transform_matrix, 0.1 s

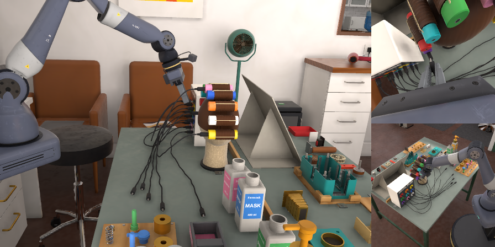R 557 -307 219, 22 -33 -92, -83 -56 0, 12. Base. Camera -439 -1042 545, 76 56 -32, 60 -80 4
matrix: 0.519 -0.826 0.220 0.557 -0.759 -0.564 -0.325 -0.307 0.393 0.002 -0.920 0.219; gripper: 0.012
base: 0.000 0.000 0.000

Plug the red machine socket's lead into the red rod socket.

matrix: 0.520 -0.826 0.218 0.556 -0.759 -0.564 -0.325 -0.307 0.391 0.004 -0.920 0.219; gripper: 0.000
